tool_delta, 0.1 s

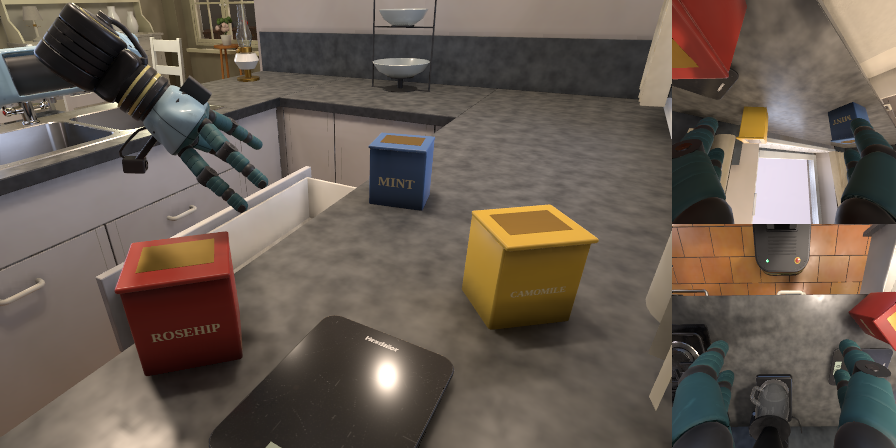R -323 87 160, 0 100 0, 52 0 85, 112, tips 19 -66 131, 19 66 131, -19 66 131, -19 -66 131. L -115 194 525, 71 69 13, -19 1 98, 112, tips 19 75 126, 19 -74 126, -19 -74 126, -19 75 126. Camera 1283, -1 46 89, 100 2 0

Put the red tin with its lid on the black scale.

R500500500500500500500 L556449455498516499500t499500500i500500500m500500500r500500500
